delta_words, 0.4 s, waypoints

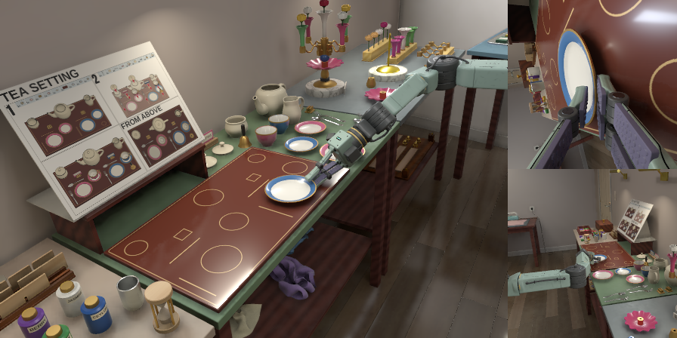R 106 610 1016, -79 50 -37, 45 87 21, 10. Base. Camera 643, -4 49 87, 100 9 0

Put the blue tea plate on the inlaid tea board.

R right 0 tipaway 0 open 9
